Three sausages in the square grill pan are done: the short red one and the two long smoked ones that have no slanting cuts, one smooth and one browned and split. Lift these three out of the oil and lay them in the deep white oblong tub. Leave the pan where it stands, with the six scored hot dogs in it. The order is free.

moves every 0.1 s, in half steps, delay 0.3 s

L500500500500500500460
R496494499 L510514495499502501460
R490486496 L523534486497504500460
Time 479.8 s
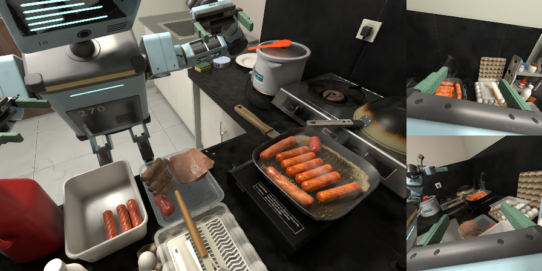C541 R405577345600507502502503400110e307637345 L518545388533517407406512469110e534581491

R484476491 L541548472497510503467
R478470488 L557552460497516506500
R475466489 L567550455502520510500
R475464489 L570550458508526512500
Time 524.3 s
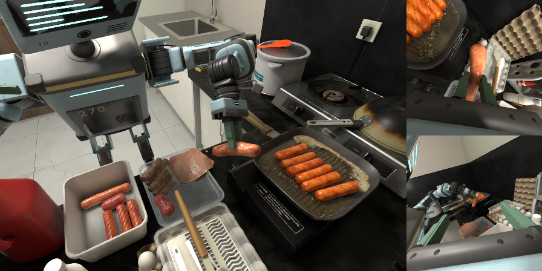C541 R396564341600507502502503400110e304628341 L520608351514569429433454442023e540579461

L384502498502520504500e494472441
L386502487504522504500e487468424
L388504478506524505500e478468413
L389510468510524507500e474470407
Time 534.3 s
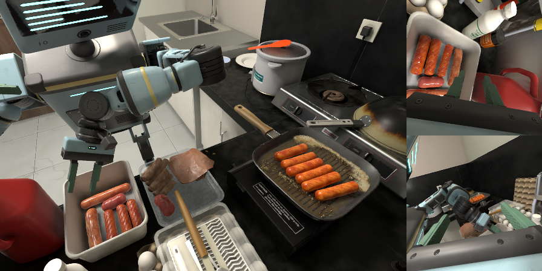C541 R396564341600507502502503400110e304628342 L422620326476575439427444461039e504566393

hold
hold
hold
hold
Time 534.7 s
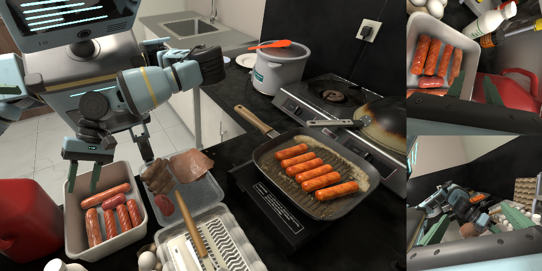C541 R396564341600507502502503400110e304628342 L422620326476575439427444461039e504566393

done
